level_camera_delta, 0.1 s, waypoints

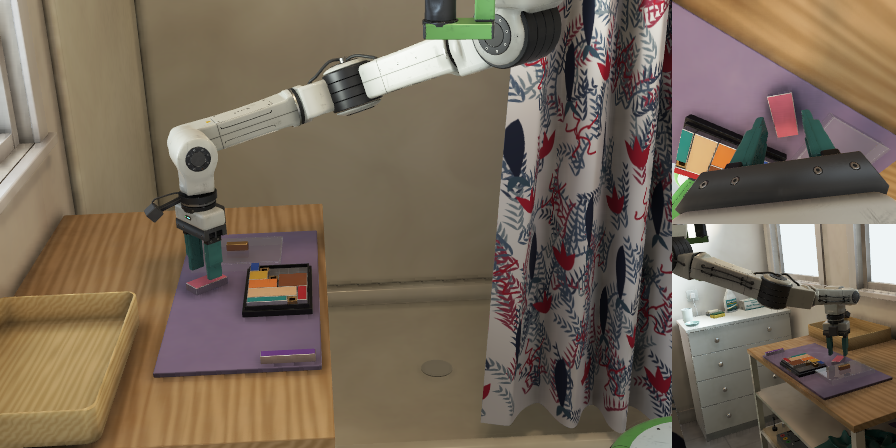R -272 740 1574, 0 100 0, -67 0 75, 49. Base. Camera 792, -1 39 92, 100 4 0

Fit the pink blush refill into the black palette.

R501518501500501500500 B500500500
